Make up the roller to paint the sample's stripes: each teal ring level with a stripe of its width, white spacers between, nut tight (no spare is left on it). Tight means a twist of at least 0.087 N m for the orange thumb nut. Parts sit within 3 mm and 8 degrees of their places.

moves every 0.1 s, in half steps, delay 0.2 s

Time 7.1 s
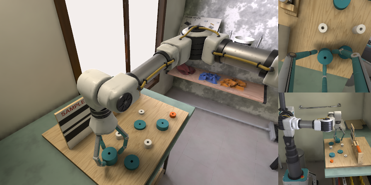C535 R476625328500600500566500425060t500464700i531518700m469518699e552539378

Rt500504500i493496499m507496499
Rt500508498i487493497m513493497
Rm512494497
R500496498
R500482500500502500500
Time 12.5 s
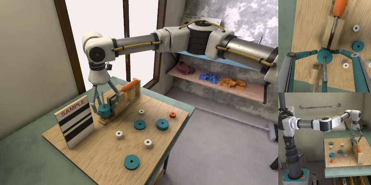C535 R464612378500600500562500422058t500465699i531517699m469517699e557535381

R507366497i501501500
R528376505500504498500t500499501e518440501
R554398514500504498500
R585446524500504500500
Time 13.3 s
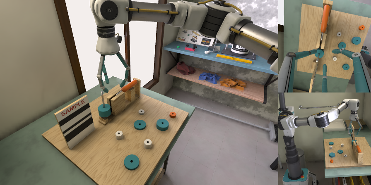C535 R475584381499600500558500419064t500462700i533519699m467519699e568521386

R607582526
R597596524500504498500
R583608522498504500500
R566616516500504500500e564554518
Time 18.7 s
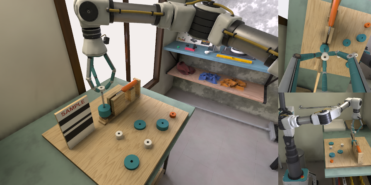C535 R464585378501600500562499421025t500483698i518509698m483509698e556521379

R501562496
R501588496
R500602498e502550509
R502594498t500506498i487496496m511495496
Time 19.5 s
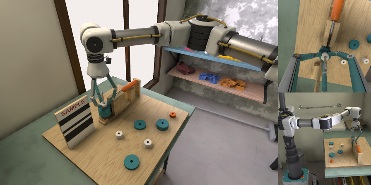C535 R464607378500600500562500421025t500483698i517510698m483509698e557532381

hold
hold
hold
R501498496500498500500t500504499i491495497m509497497
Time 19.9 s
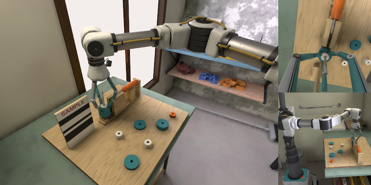C535 R464609378500600500562500421025t500483698i517510698m483509698e557533381

R501498496500496500500t500501500i497498499m503499499
R501498496500494500500t500499500i501500500m499500500
R500494498500494500500t500499500i501501500m499501500
R500482498500498500500t500498500i501501500m499501500
R500462498500504500500t500498500i502502500m498501500
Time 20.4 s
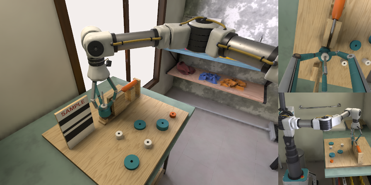C535 R464609378500600500563500422026t500482698i518510699m482510698e557533381

R503428496502506500500t500494500i505503500m495503500
R507398495t500487501i510506501m490506501e503454496
R516376493t500483501i514508501m486509501e513442498
R528374491t500481501i516509501m484510501e520436502
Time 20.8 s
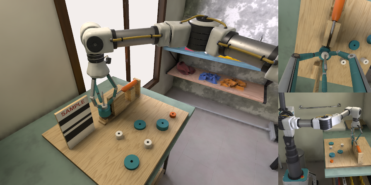C535 R464604378500600500563500422034t500478698i521513699m479511698e557531381

R554410484t500483500i515508500m486509500
R581462479t500489500
R596522477
R597566480498500500500
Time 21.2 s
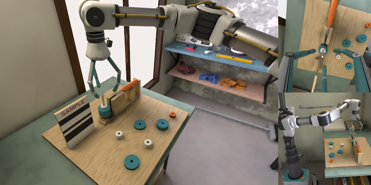C535 R468586377500600500562501422078t500455699i539523700m461523700e560522381

R593590479e583544546
R590602476e578544539
R590604476
R588606476
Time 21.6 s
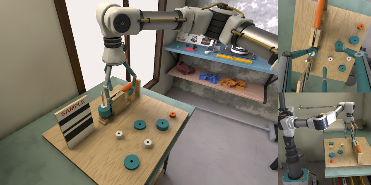C535 R483593374500600500562501422087t500450699i543525700m457525699e574525390

R584608477
R575604479
R556588484
R537568489
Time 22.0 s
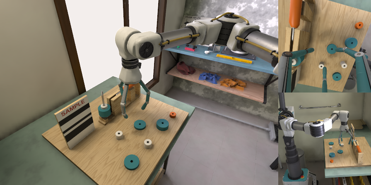C535 R497610371500600500562500422087t500450699i543525700m457525699e586532395

R518540493
hold
hold
hold
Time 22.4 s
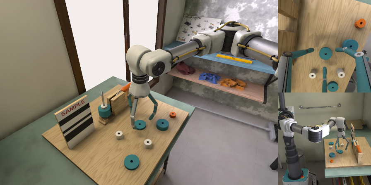C535 R504622369500600500562500422087t500450699i543525700m457525699e592539396

R501498496
hold
R501500496t500503500i498499500m502498500
R500516498t500509500i493496500m507496500e498504500
R500532498t500512500i490494500m510494500
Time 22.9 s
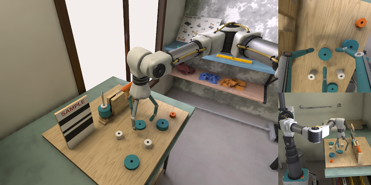C535 R505624369500600500562500422087t500450699i543525700m457525699e592539396

R500534498t500512500i490494500m510494500
R500524498t500510500i490494500m509495500
Rt500504499i494497499m505497499
Rt500501500i499499500m501500500
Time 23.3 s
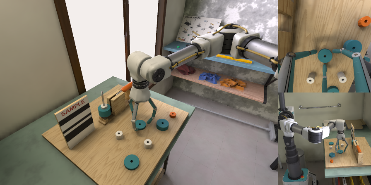C535 R505628369500600500562500422061t500464699i533519700m468518699e591541396

Rt500501500i498499500m501499500
Rt500505500i493496499m507496499
Rt500510498i487493497m512493497
Rt500511498i486492497m514492497
R500496498
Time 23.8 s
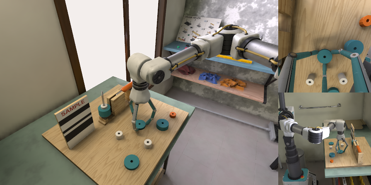C535 R505629369500600500562500422052t500468699i528516699m471516699e591541396

R498480498
R494460499t500508498i488493497m512493497
R479426502m511494497
R462398505t500507499i489494498m510495498
R441380511i489494497e454442485
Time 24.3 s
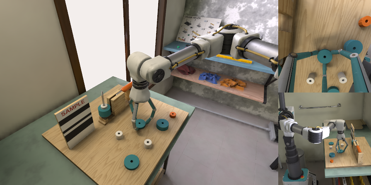C535 R505628369500600500562500422050t500469699i528516699m472516699e591540396

R426376515m511494498
R415376517
R414378516i490494498m510495498
R411380518t500506499i491495498
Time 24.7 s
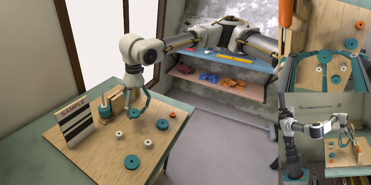C535 R498613371500600500562500422051t500469699i528516699m472516699e585532394

R415386517m509495498
R428408513e436460464
R446434508t500505499i492496498m508496498e447466468
R466462506e471480480
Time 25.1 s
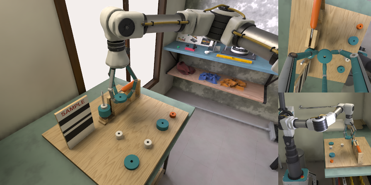C535 R484594374500600499562499422051t500469699i528516699m472516699e573525389

Re487494492
Rt500506499i491495498m509495498
Ri490495498m510495498
Rt500507499
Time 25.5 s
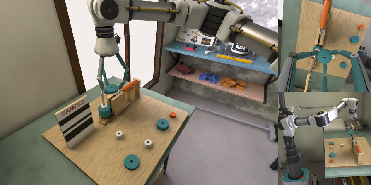C535 R475584376500600499562499422051t500469699i528516699m472516699e567520385

hold
Rt500506499m509495498
Rt500505499i491495498m508495498
R486498499t500504499i493496498m507496498
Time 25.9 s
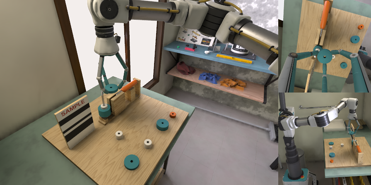C535 R475583376500600500562500422051t500469699i528516699m472516699e567520385

R461496503
R442498503t500505499i492496498
R440502505t500507499i489494498m510495498
R453506503t500509498i487493497m513494497
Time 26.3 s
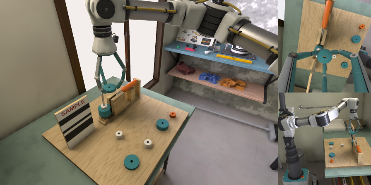C535 R472583377500600499562500422051t500469699i528516699m472516699e565520384

R473510501
R488516498t500508498i488494497m512494497
R498518498m511494498
R500528498
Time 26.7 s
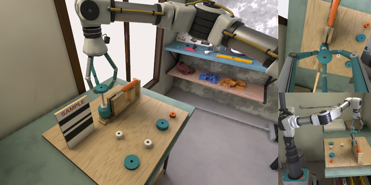C535 R465584378500600499562499422050t500469699i528516699m472516699e557522379

R500542498
R500564498e501528506
R500584498
R503588496
